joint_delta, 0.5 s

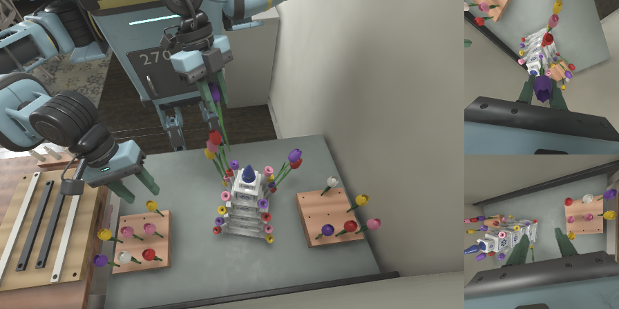R joints 110 39 -92 102 -94 72 70, 523 -133 392, 32 22 -92, -5 -97 -25, 52. L joints 130 23 -91 113 98 -97 117, 399 78 492, 34 13 -93, -48 88 -5, 27. Torso joints 503. Base. Camera 763 27 853, -52 11 -85, 26 97 -3

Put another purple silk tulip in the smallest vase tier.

L479496487512474515513499 B500500500
